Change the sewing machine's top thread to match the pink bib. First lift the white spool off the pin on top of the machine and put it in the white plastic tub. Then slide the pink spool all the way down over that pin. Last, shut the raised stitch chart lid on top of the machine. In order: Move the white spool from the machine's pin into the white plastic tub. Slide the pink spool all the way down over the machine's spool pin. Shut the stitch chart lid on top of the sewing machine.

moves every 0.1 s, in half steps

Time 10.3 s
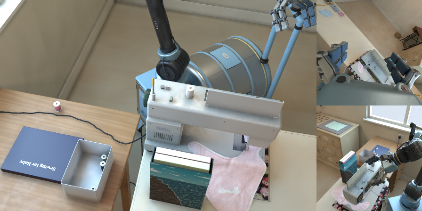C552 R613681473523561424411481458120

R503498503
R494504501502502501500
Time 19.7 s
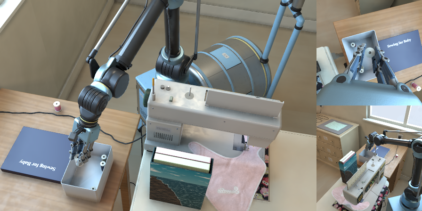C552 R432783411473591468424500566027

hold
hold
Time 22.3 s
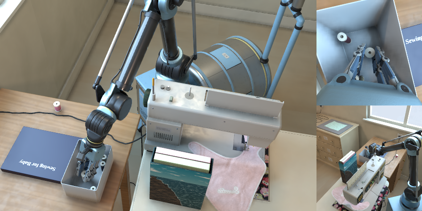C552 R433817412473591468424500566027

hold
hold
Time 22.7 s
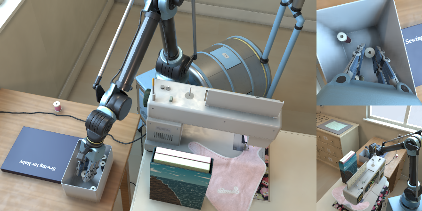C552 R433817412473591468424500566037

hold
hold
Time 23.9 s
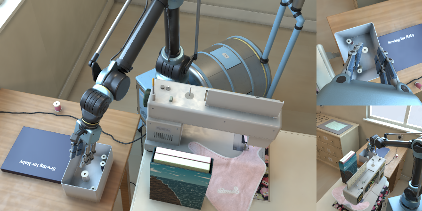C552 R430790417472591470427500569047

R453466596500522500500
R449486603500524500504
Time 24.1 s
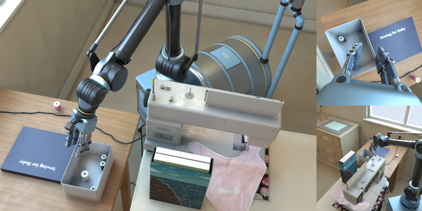C552 R425787427470591472433501574051

R448496608499526502500
R447498606502526501504
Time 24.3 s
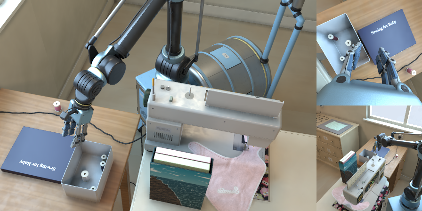C552 R422787434468591473438501578053

R447498609502526501500
R446500608502526501503
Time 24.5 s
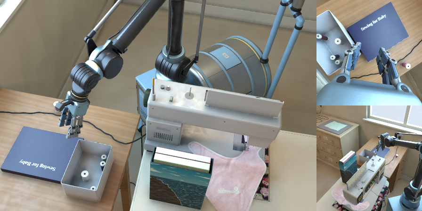C552 R416787445466591476445501583057

R447498609502526501500
R446498608502526501504
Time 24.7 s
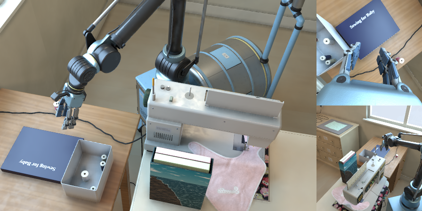C552 R410787458464591480454501589062

R447498609502526501500
R447500609502526501504
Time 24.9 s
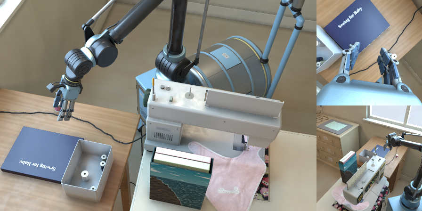C552 R404787469462591483462501592066

R447504609502526501500
R448510608502524501500
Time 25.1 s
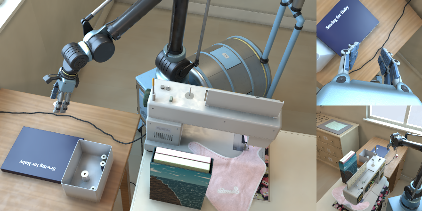C552 R399788480461591487470501595067

R451530602502522501500
R457550591503518500500
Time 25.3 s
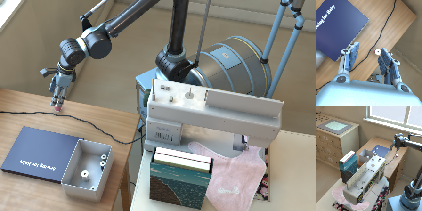C552 R394791490460591489477501597067

R465568572503512500500
R474572554502508501503
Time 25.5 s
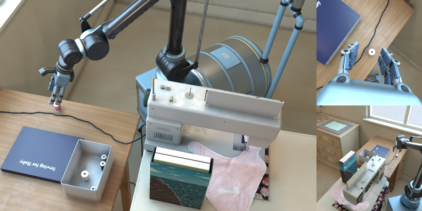C552 R391798496460591491480501598068

R485558534502504501503
R494538521
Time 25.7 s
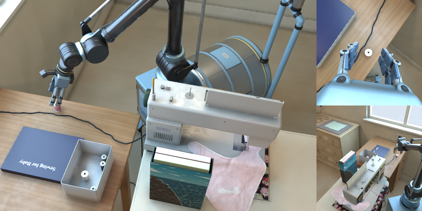C552 R390803499460591491481501598070

R498518509
R499506504
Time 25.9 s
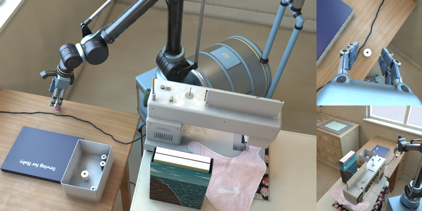C552 R389806500460591492481500598070

hold
hold
hold
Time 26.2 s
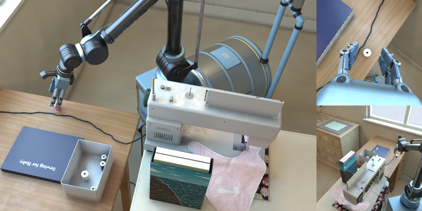C552 R389806500460591492481500598070

R506512499500500500490
R507526498500500500478
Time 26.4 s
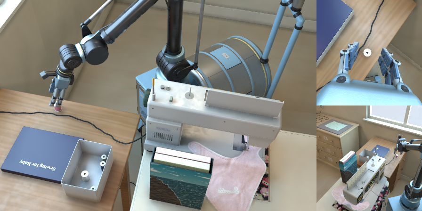C552 R389806500460591492481500598070

R508542496
R507548498500500500495
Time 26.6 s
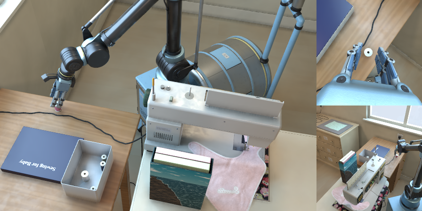C552 R390811499460591492481500598048

R504544498
R503532500
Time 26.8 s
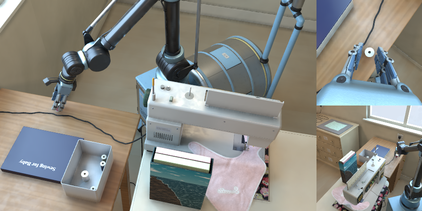C552 R390816499459591492481500598044

R502516501
hold
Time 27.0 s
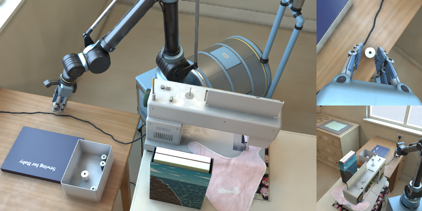C552 R390818499460591492481500598044

hold
R503496500500500500471
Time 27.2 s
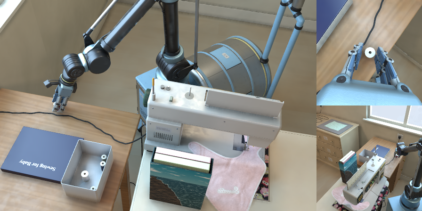C552 R390818499460591492481500598044

hold
R502498501
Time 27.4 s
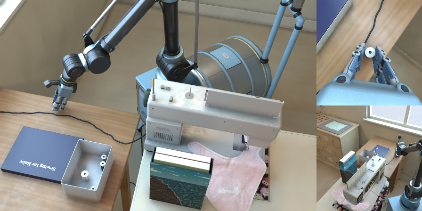C552 R391818499460591492481500598027

hold
hold
hold
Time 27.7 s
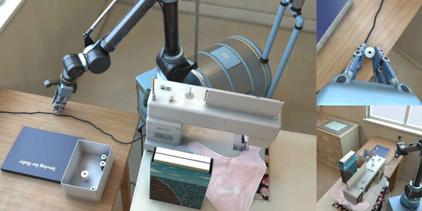C552 R391818499460591492481500598027

hold
R502482501
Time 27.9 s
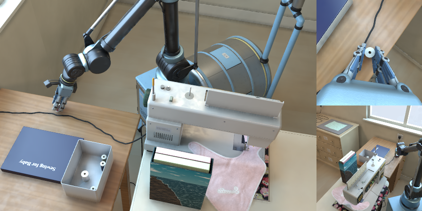C552 R391818499460591492481500598027

R502462501
R502434501
